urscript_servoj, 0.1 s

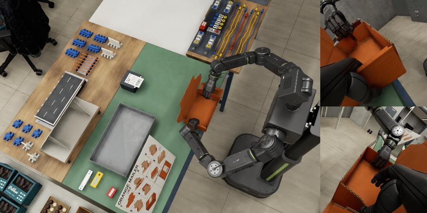R joints 49 40 -57 95 91 -67 -42, 480 -89 97, -10 9 -99, 13 99 8, 52, tips 12 7 104, 18 71 105, 4 72 106, -10 72 102, -23 75 92. L joints 45 39 -60 82 94 -64 -61, 488 128 14, -7 -5 -100, -5 100 -5, 5, tips 13 -30 103, 17 -47 104, 4 -48 103, -10 -49 101, -24 -49 92. Torso joints 785. Base. Camera 266 788 1853, 25 -34 -91, -90 -44 -8
servoj([0.8521, 0.6901, -0.9966, 1.6502, 1.5866, -1.1698, -0.7253]) # right
rq_move(90) # right
set_thumb([0.012, 0.007, 0.104]) # right
set_index([0.018, 0.071, 0.105]) # right
set_middle([0.004, 0.072, 0.106]) # right
set_ring([-0.010, 0.072, 0.102]) # right
set_little([-0.023, 0.075, 0.092]) # right
servoj([0.7804, 0.6786, -1.0518, 1.4276, 1.6372, -1.1148, -1.0641]) # left
rq_move(240) # left
set_thumb([0.013, -0.030, 0.103]) # left
set_index([0.017, -0.047, 0.104]) # left
set_middle([0.004, -0.048, 0.103]) # left
set_ring([-0.010, -0.049, 0.101]) # left
set_little([-0.024, -0.049, 0.092]) # left
set_torso([0.785])
set_base([0.000, 0.000, 0.0000])

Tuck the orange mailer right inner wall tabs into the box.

servoj([0.8008, 0.6624, -1.0116, 1.5769, 1.5748, -1.1203, -0.8070]) # right
rq_move(89) # right
set_thumb([0.013, 0.007, 0.104]) # right
set_little([-0.023, 0.076, 0.091]) # right
servoj([0.7733, 0.6686, -1.0508, 1.3979, 1.6534, -1.1195, -1.0763]) # left
rq_move(255) # left
set_thumb([0.016, -0.049, 0.095]) # left
set_index([0.017, -0.039, 0.101]) # left
set_ring([-0.010, -0.047, 0.101]) # left
set_little([-0.023, -0.049, 0.091]) # left
set_torso([0.784])
set_base([0.000, 0.000, -0.0002])
